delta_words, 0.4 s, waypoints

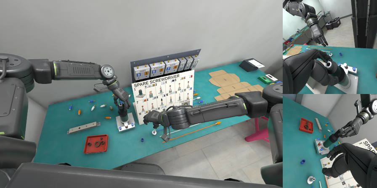R 50 534 210, 0 100 0, -83 0 56, 31, tips 13 18 105, 20 61 105, 5 61 105, -8 34 56, -18 33 50. L -113 508 306, -12 97 -20, -92 -3 40, 46, tips 12 -10 104, 20 -69 105, 5 -69 105, -8 -34 55, -19 -33 47. Base. Head 4 52. Camera 700, 0 79 61, 100 0 0

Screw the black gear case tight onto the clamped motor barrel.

R right 0 close 1t500500500i500500500m500500500l500500500 L left 2 up 2 away 1 ccw 56 tipright 1 close 1t500499500i500499500m500500500r500500500l500500501 B500500500 E500500
